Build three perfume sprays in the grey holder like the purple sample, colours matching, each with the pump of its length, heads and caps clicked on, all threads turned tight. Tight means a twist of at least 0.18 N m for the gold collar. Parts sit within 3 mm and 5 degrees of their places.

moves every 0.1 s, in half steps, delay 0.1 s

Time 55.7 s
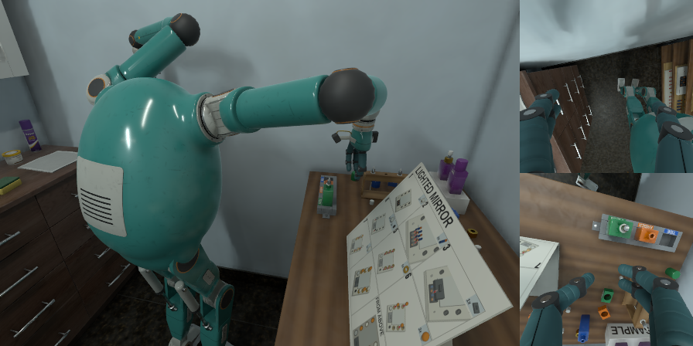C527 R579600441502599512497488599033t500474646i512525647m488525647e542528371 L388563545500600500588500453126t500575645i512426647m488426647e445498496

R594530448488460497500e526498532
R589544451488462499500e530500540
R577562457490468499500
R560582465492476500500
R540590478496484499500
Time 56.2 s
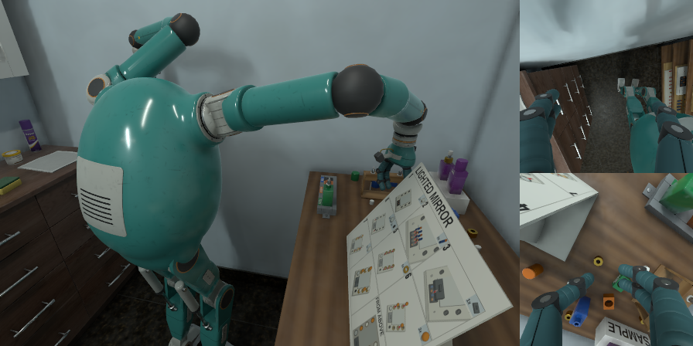C527 R603611427500600502464498593034t500474646i512525647m488525647e549527380 L388563545500600500588500453126t500575645i512426647m488426647e446498496

R520586489499490498500
R508568494
R503546497
R500524500
hold
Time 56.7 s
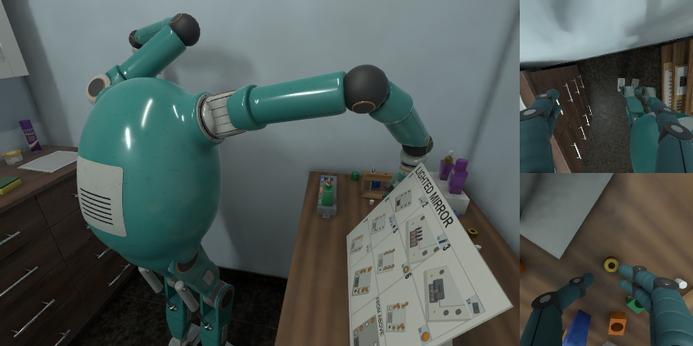C527 R609630424500600500456500590034t500474646i512525647m488525647e556529392 L388563545500600500588500453126t500575645i512426647m488426647e446498496

hold
hold
hold
R498502501
R496504501
R494506500
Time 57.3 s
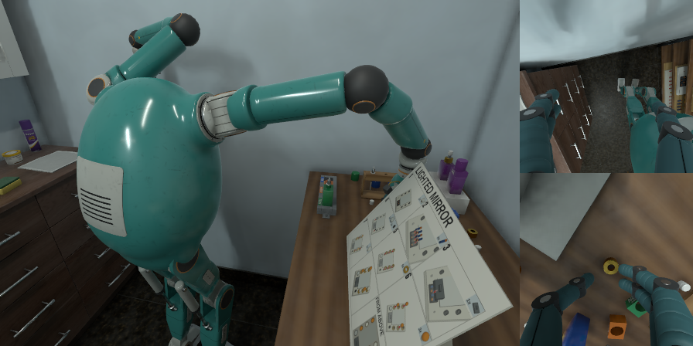C527 R608631424500600500456500590034t500474646i512525647m488525647e557529392 L388563545500600500588500453126t500575645i512426647m488426647e446498496

R491506502
R491508502
R493508502
R494508500
R498510501
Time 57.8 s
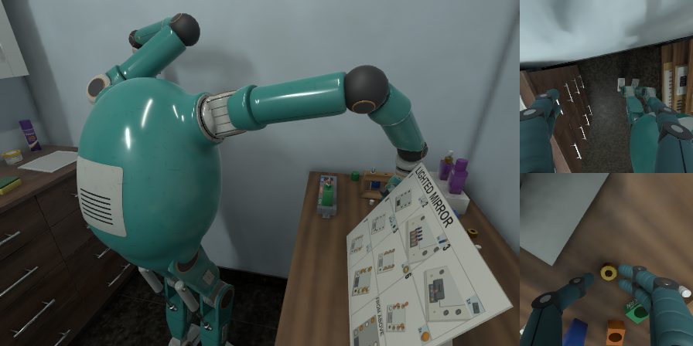C527 R607633425500600500456500590034t500474646i512525647m488525647e557529392 L388563545500600500588500453126t500575645i512426647m488426647e446498496

R500510500
R500510500
R500510500
R500512500
R500510500
